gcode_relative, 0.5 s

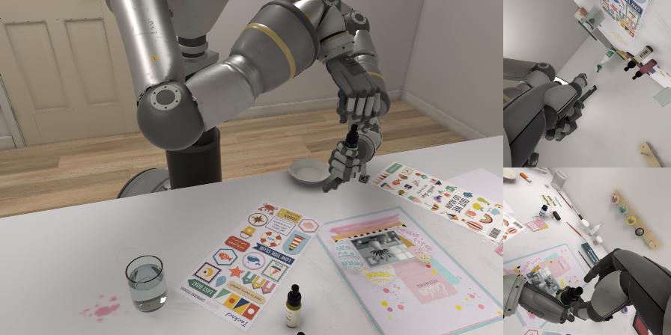R 511 -151 1007, 0 0 -100, 92 -40 0, 21, tips 13 16 104, 13 63 105, 6 37 62, -8 34 55, -18 33 50. L 547 -195 921, 64 -76 12, 77 64 -10, 0, tips 45 -84 65, 20 -39 47, 4 -28 51, -10 -27 50, -24 -36 60. Camera 635 -760 1293, -40 74 -54, 88 48 0

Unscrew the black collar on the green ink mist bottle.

T1 G91 G1 X0.0 Y-0.3 Z-7.3 A-0.1 B-0.3 C-29.1 S21.0
T2 G91 G1 X0.1 Y0.2 Z0.0
